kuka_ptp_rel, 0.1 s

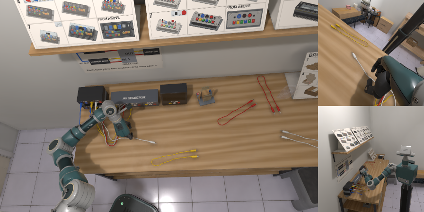R joints 61 17 96 104 -96 -98 112, 100 -547 78, -11 -25 -96, -62 77 -13, 11, tips 17 28 106, 17 65 108, 6 43 74, -10 40 66, -21 39 60. Torso joints 744. Base. Camera -319 -303 1276, 25 -34 -91, -91 -41 -10

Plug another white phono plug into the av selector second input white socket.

PTP_REL {A1 0.73, A2 4.05, A3 3.33, A4 -2.47, A5 -2.08, A6 0.05, A7 3.83}
